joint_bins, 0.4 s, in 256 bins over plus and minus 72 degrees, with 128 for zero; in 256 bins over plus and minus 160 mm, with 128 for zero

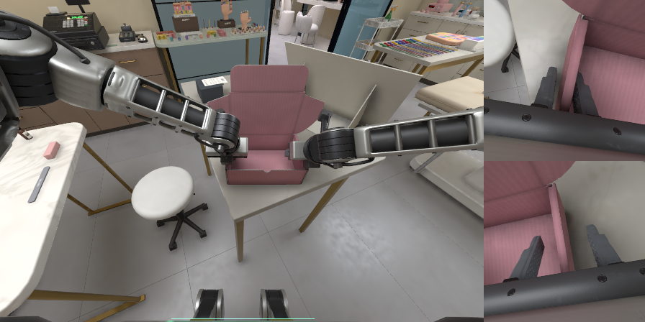R joints 97 47 -121 121 -144 61 -86, 488 -180 51, 64 1 -77, 2 -100 0, 60. L joints 102 14 -124 101 -116 60 -81, 492 43 30, 47 3 -88, 1 -100 -3, 22. Torso joints 414. Base. Head 0 49. Camera 118 0 434, 66 0 -75, 0 -100 0

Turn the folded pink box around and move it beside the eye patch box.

140 136 132 145 140 139 125 140 127 130 136 115 166 132 95 52 128 128 128 128 128 128
